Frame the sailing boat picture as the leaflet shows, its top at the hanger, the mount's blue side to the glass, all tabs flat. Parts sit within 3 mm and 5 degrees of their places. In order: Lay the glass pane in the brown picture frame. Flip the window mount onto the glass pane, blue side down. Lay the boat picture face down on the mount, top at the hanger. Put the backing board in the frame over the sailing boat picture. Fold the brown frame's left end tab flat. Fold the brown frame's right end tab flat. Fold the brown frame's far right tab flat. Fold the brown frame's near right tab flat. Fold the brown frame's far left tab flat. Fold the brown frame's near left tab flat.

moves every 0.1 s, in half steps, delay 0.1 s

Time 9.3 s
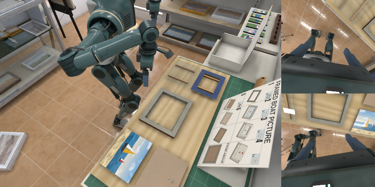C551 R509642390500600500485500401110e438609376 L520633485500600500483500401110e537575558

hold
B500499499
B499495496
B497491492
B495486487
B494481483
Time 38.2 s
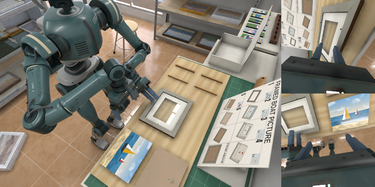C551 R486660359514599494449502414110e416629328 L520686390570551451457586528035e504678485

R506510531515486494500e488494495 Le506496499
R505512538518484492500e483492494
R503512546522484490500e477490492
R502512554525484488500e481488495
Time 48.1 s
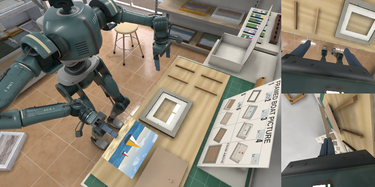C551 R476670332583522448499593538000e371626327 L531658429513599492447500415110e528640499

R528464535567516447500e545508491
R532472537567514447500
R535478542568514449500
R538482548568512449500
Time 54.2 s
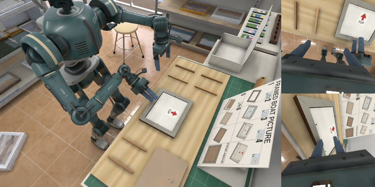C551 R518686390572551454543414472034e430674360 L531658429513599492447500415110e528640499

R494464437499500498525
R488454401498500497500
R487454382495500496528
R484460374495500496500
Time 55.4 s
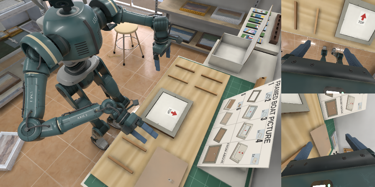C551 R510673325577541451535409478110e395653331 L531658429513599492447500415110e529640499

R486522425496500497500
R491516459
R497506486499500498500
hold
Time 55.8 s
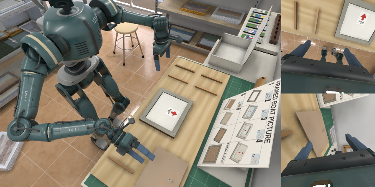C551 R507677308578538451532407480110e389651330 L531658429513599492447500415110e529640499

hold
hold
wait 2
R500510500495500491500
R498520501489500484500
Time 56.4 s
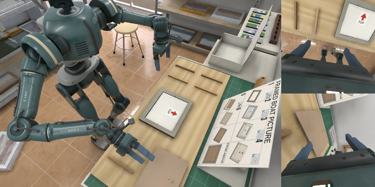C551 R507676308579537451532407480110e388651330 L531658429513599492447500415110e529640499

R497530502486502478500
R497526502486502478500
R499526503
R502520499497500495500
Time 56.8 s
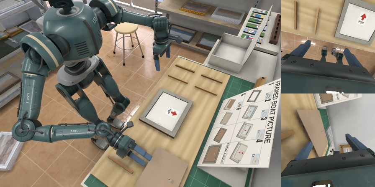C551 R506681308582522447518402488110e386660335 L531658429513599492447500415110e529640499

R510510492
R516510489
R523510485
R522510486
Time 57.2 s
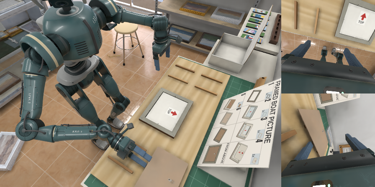C551 R507683308583519447516402490109e388663336 L530658430513599492447500415110e528640499

R516508489
hold
hold
hold
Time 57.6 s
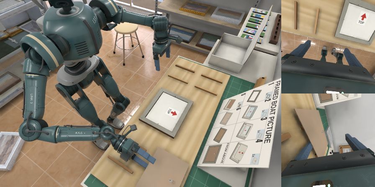C551 R510683306583519447516402490109e390663336 L531658429513599492447500415110e529640499

hold
R502506499502500503460
R502504499503500505460
R502500499503500505460
R500498500503500505460
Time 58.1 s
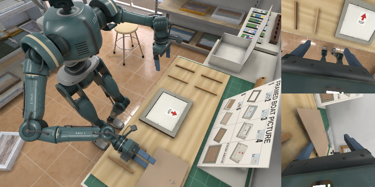C551 R511684306582521447518402489096e390663336 L531658429513599492447500415110e529640499

R498502501503500505460
R499502498503500505460
R499502498503500505460
R500504500504500507460
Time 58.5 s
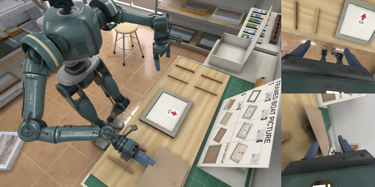C551 R510684306581525448521403487060e391661335 L531658429513599492447500415110e529640499

R499504503506500506460
R500502500505500504460
R500504500503500505467
R500504500503500505500
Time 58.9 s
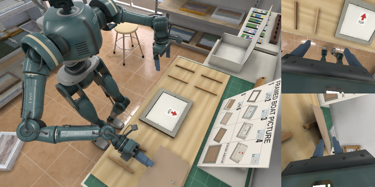C551 R510685306580530448525405484024e391659334 L531658429513599492447500415110e529640499

hold
hold
hold
R499490503
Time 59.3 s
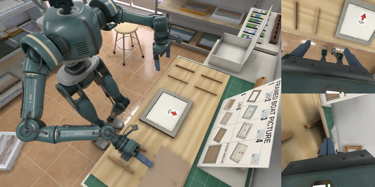C551 R510685306580533449527405482001e392658333 L531658429513599492447500415110e529640499

R500478509e500484491
R503462521
R505454538
R508462569
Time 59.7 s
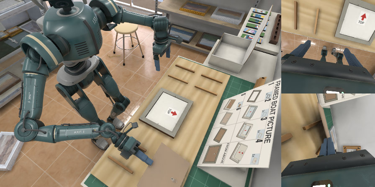C551 R510681308580533449527405482001e392655332 L531658429513599492447500415110e529640499

R512476596
R513490618
R515498629
R515502634
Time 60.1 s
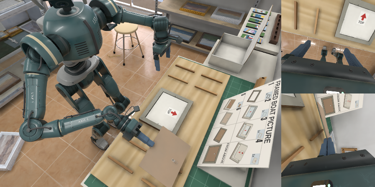C551 R512675327579533449528405482001e396658333 L531658429513599492447500415110e529640499

R518500634
R516502635e571542550
R515500634e575538557
R516502626500500500500e572536563
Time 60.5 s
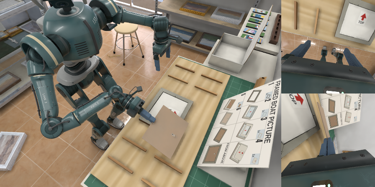C551 R515675355579533449527405482001e409668342 L531658429513599492447500415110e529640499

R514504620e568534569
R513508605e557526565
R509510586
R506510561
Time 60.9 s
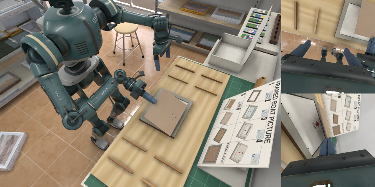C551 R518676380579533448527405482001e423675356 L531658429513599492447500415110e529640499

R504506539500500500500
R504502519
R501500506
hold
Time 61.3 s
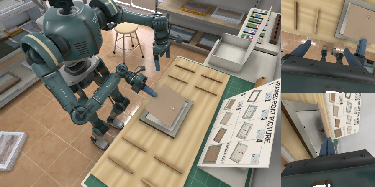C551 R519677390579533448527405482001e428677363 L531658429513599492447500415110e528640499

hold
R500500500
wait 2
R500504491
R499510482
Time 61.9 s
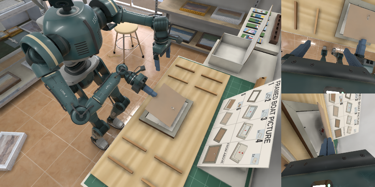C551 R519677389579533448527405482001e428677363 L531658429513599492447500415110e528640499

R498516471502498499500
R497518465
R498516467501498497500
R498512476
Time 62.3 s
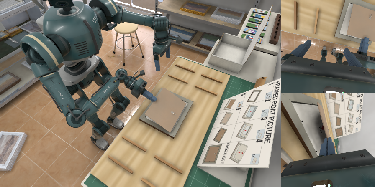C551 R519681383580533450527406482001e424677359 L531658429513599492447500415110e528640499

R499506487
R501500493500500500500
R502500499
hold
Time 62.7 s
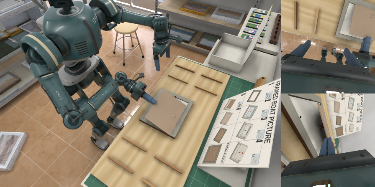C551 R519682381580532450527405481001e421677357 L531658429513599492447500415110e528640499

hold
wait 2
R505494513
R510490526498500501500
R514488533497500502500
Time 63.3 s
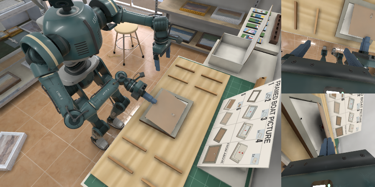C551 R519681383580532450527405482001e422677357 L531658429513599492447500415110e529640499

R512490530
R508504518
R504518507e504500503
R502520499
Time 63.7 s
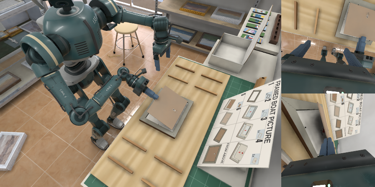C551 R521681388580533449528405483001e427678362 L531658429513599492447500415110e529640499

R503510496
R503506498
R505504497501500502510
R503504498503500505500
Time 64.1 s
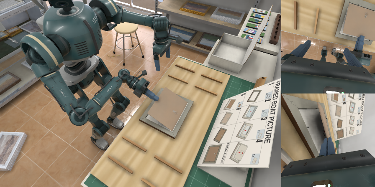C551 R522683387580533450528405483001e426677361 L531658429513599492447500415110e528640499

R500508500506500510518
R498510501510500513500
R498510501510500513500
R498506501
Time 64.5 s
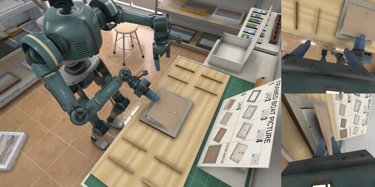C551 R522685387577541451535409478021e427677362 L531658429513599492447500415110e528640499

hold
R500502500
hold
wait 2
R498500497
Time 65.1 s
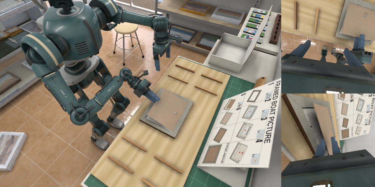C551 R522686387576543452537410477021e427677362 L531658429513599492447500415110e528640499

R496500493
hold
hold
hold
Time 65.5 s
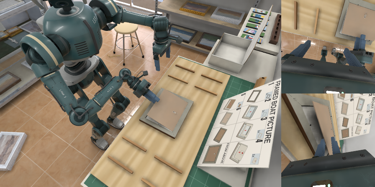C551 R522686386576543452537410477021e427677361 L531658429513599492447500415110e528640499

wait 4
R499500498501500502503
R497502495502500503509
R499504494504500507500
R501508497505500509505
R502510499505500509500
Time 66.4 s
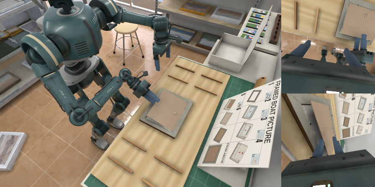C551 R521686386575546453539411476030e427677361 L531658429513599492447500415110e529640499

R502510499504500507500
R500504500503500505500
R497500502
R492498507
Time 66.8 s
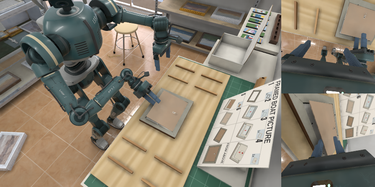C551 R521688386573551454544414473035e427677361 L531658429513599492447500415110e529640499

R489498509
R485494511
R485490511
R490492506
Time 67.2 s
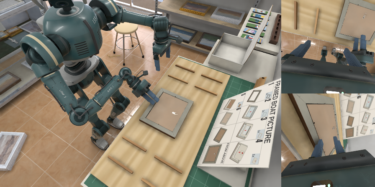C551 R519687387572552454544414473035e427677362 L531658429513599492447500415110e528640499

hold
hold
hold
R502488483512504500494 L521524477477522499473e499492548
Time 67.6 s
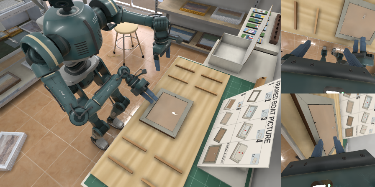C551 R518686388572552454544414473035e427677362 L531658429513599492447500415110e528640499

R503476464525506500488 L542550452454548496460e493500577
R506472444538510502500 L561570432451568486460e486524565
R506476433547512506495 L567580419459580472460e483542528
R507482430552512508500 L565582416470580466460
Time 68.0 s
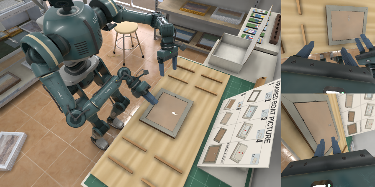C551 R519682380569561462543422454019e425676359 L540669418510592461420485442084e527641510

R506490433555510508494 L555578421477574467460
R504500438560508510500 L541562434484562475460
R503506443563508511496 L527544450489546484460
R503514448567510513500 L514522472493526492460
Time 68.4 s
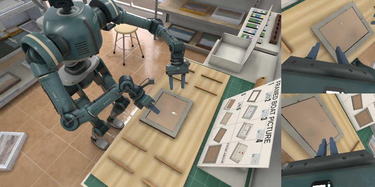C551 R520680366562577487543452424008e422674354 L550683403504583444401498489048e525649505

R502520451566512516494 L504508491498508497460
R501524461556510514500 L502500499499500498465
R501524472543508511500 L500500500
R501516486522506506500
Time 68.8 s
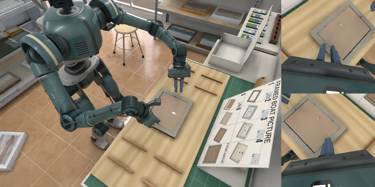C551 R520685356554582518540493408000e423672353 L551684401503582442400500496012e525650503

hold
R500500500500500500500
hold
hold
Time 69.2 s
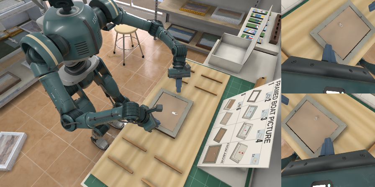C551 R520686355553582522538500408000e423672353 L551684401503582442400500495000e525650503

hold
hold
R505524504500498500500 L495524496500498500500
R509544509500496500500 L491544489
R512540514 L488540482500498500500
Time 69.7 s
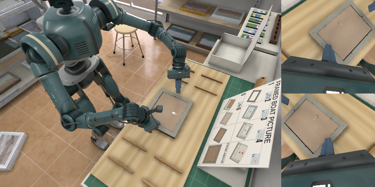C551 R521689356553582522539500408000e423672353 L551688401503582442400500495000e525651503

R511518516 L489516481
R510506517 L490506483
R510510517 L491510484
R509512511 L493510488
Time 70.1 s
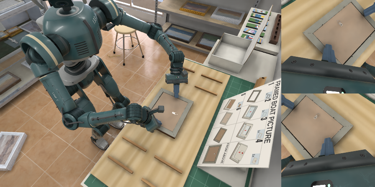C551 R523693359553582523540500408000e424674355 L549691397504582442400500494000e523654500

R506512510 L494512490
R505516509 L495514491
R504514507 L496516493
R503502505
